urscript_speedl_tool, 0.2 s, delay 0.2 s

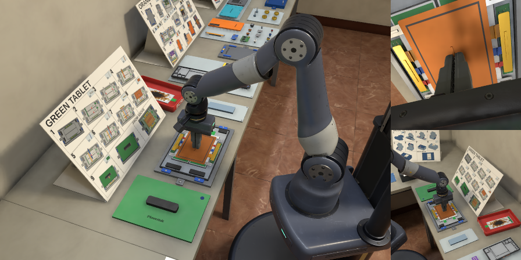R 3 862 863, 1 100 0, -94 1 34, 2. Camera 1673, 0 68 73, 100 0 0

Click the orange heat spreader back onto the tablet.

speedl(in_tool([0.003, -0.004, 0.002, 0.00, 0.00, 0.00]), a=5)
rq_move(228)
